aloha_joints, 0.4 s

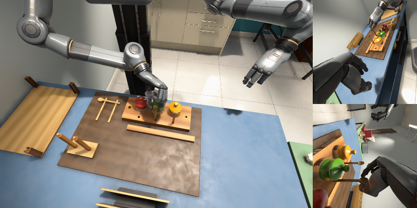R joints 48 20 -93 95 -28 -55 43, 478 168 147, 76 -6 -64, 24 95 20, 8, tips 16 29 123, 25 63 125, 6 44 69, -13 41 61. L joints -19 44 38 102 82 -91 -61, 355 550 189, 0 1 -100, -72 70 1, 32, tips 17 -23 123, 26 -71 124, 6 -71 124, -13 -40 66. Torso joints 814. Base. Camera 785 184 631, -55 -2 -83, -4 100 0
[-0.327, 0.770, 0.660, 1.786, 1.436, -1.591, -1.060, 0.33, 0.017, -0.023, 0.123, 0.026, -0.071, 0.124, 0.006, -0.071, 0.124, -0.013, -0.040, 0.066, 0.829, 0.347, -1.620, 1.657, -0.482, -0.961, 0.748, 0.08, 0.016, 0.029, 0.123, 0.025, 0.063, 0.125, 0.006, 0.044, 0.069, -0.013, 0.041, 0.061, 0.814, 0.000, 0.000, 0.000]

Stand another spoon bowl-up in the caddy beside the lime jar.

[-0.327, 0.770, 0.660, 1.786, 1.436, -1.591, -1.060, 0.33, 0.017, -0.022, 0.124, 0.026, -0.071, 0.124, 0.006, -0.071, 0.124, -0.013, -0.041, 0.067, 0.810, 0.336, -1.627, 1.612, -0.517, -0.936, 0.776, 0.02, 0.017, 0.033, 0.122, 0.025, 0.059, 0.124, 0.006, 0.044, 0.068, -0.013, 0.041, 0.062, 0.814, 0.000, 0.000, 0.000]
